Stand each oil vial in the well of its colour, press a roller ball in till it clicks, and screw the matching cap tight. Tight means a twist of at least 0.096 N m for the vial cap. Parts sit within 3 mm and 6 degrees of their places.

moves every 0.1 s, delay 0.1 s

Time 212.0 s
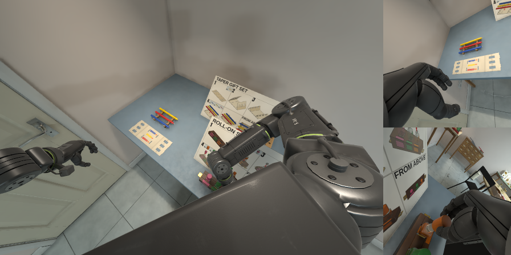C555 R543656275500600500572500430016t513524605i520553605m505552605r492536547l482535543e582578318 L409609294500600500505500400036t513485604i520437605m506437605r492466555l482468550e373546207

R502513497e492502503
R502514498e491502504
R501513499e492503503
R501512499e494504502
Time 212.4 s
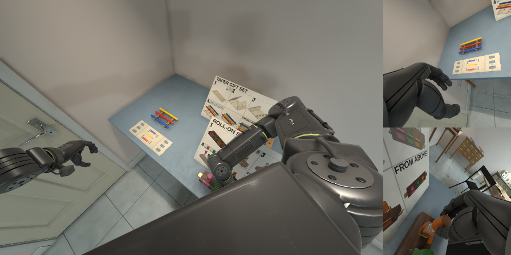C555 R544661275500600500572500430016t513524605i520553605m505552605r492536547l482535543e580579319 L409609294500600500505500400036t513485604i520437605m506437605r492466555l482468550e373546207

R501510500
R501509499
hold
hold
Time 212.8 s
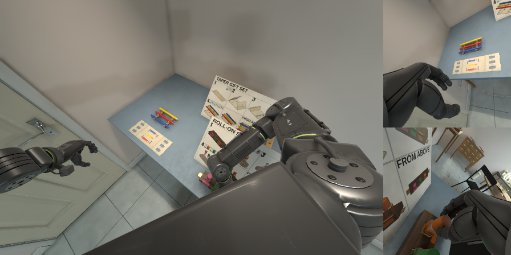C555 R544664275500600500572500430016t513524605i520553605m505552605r492536547l482535543e579580319 L409609294500600500505500400036t513485604i520437605m506437605r492466555l482468550e373546207

hold
R500502500500522500500t500518494m500489495
R500501500500544500500t500519494
R500501500501562500500i499492498
